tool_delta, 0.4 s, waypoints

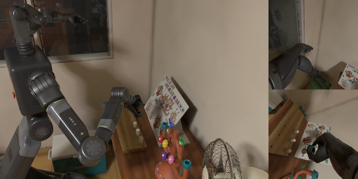R 25 739 1057, 49 87 -1, 3 0 100, 16, tips 15 24 124, 15 65 126, 7 45 62, -10 42 56, -22 42 51. L -330 395 1536, 75 66 0, -28 31 -91, 96, tips 15 12 123, 21 -106 124, 4 -106 125, -13 -107 122, -28 -104 102. Base. Camera 971, 0 49 87, 100 -1 0

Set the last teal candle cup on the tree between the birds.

R395383476515501525485t501508499i502491497m500499501r500500501l500500500 L500500500500500500500 B500500500
